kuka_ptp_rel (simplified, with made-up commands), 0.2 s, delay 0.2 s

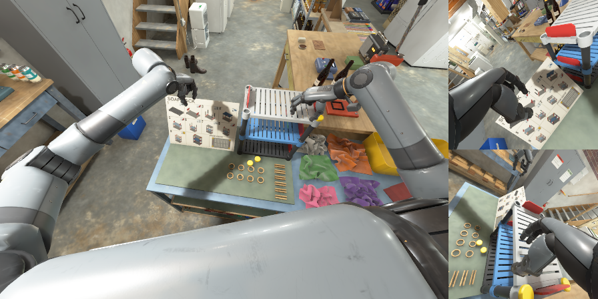R joints -4 59 14 116 82 -76 -29, 490 -390 413, 3 -1 -100, 71 70 1, 57, tips 17 10 123, 27 83 125, 6 84 125, -13 40 66. L joints 51 39 -48 96 51 -65 20, 652 49 413, 2 1 -100, -80 60 -1, 19, tips 17 -22 124, 26 -71 125, 6 -44 75, -13 -40 66. Torso joints 918. Base. Head -10 59. Camera 117 -11 857, 51 -9 -86, -17 -99 0

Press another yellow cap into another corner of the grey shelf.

R: PTP_REL {A1 -2.50, A2 -2.38, A3 -5.02, A4 2.37, A5 -4.03, A6 3.59, A7 -0.91}
R: GRIP(57.6)
L: PTP_REL {A1 0.00, A2 -0.05, A3 -0.04, A4 -0.10, A5 -0.02, A6 0.06, A7 -0.03}
L: GRIP(19.4)
